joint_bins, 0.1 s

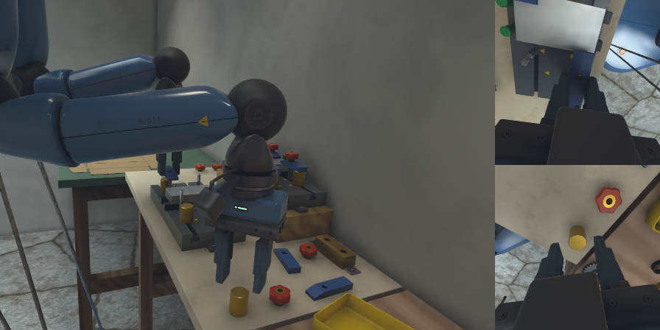R joints 23 -11 112 0 -101 -67, 345 -327 772, 0 0 -100, 70 -71 0, 42. L joints -31 -6 114 0 -108 -59, 345 55 809, 0 0 -100, -100 1 0, 22. Torso joints 671. Base. Camera 141 -702 1046, 45 85 -27, 89 -45 8

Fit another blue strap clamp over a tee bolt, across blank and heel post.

128 128 128 128 128 128 114 128 128 127 128 129 128 0 128 128 128 128
